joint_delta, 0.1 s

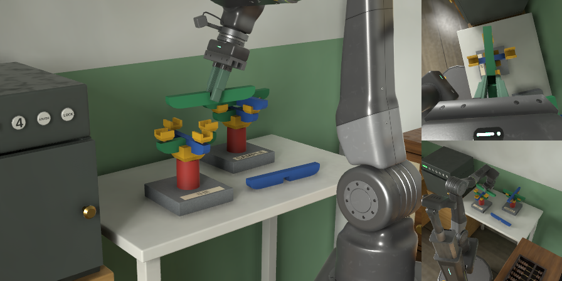R joints 24 16 79 22 81 -82, 470 -159 1020, 22 31 -93, 82 -57 0, 18. Torso joints 326. Base. Camera -103 1054 1310, 41 -87 -28, -90 -43 -1

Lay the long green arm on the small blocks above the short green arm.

R448524497501480494483 B500500500
